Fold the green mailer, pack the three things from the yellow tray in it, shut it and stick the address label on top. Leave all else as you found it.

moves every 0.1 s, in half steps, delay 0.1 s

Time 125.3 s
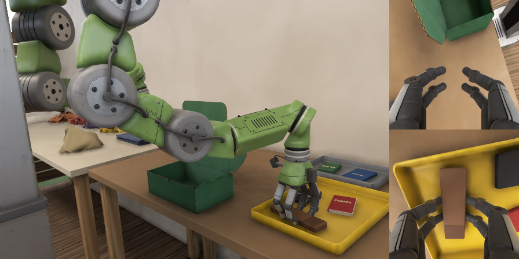C510 R559592432500600500586500550039t519472645i518528645m482527645r482472645e490526396 L459555546529594481410520461030t518523647i518477647m482477646r482523647e413509486

R496458499t500506499i500489498m500489498r500511498
R489420501i500490498m500490498r500511497
R464402508500494500500i500489497r500513496
R430406516499486502500t500509498i500488497m500488497
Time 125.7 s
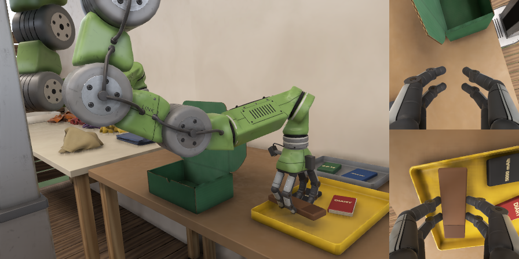C510 R557581432501600500586499551043t519470646i518529646m482529646r482470646e489524396 L459556546529594481410520461030t518523647i518477647m482477646r482523647e413509486

R402424526499484502500i500487496r500515496
R384446535499484502500t500510497i500486496m500486496e440486477
R375472542499486502500i500485496r500516496e445500476
R375488551499490502500e455502475
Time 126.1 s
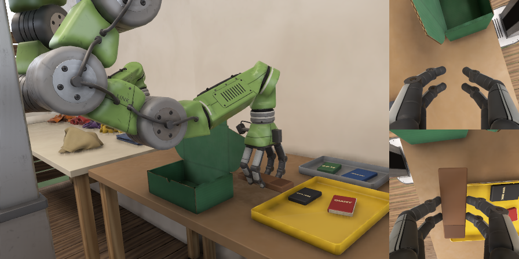C510 R536567439501600500580499560043t519470646i518529646m482529646r482470646e478519392 L459556546529594481410520461030t518523647i518477647m482477646r482523647e413509486

R380498563499492504500e473506485 Le500498500
R386500575501494504500t500511498i500484496m500485496r500517496e489502501
R393502588501496503500e502496520
R400502596501496503500e509492537
